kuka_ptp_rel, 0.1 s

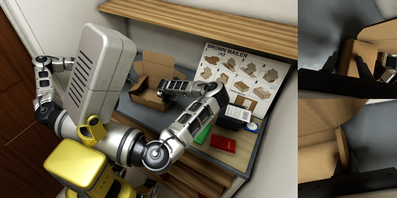R joints 105 25 -123 101 -109 57 86, 516 -104 24, 43 -1 -90, -4 -100 0, 10. L joints 104 52 -115 103 -82 34 53, 524 143 88, 41 -50 -76, -3 -84 54, 51. Torso joints 378. Base. Camera -193 -334 838, 60 32 -73, 41 -91 -5

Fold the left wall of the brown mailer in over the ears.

R: PTP_REL {A1 0.02, A2 0.04, A3 0.00, A4 0.06, A5 -0.03, A6 0.00, A7 0.03}
R: GRIP(9.3)
L: PTP_REL {A1 -0.09, A2 -1.98, A3 -0.13, A4 0.33, A5 -3.13, A6 -0.76, A7 4.42}
L: GRIP(50.3)
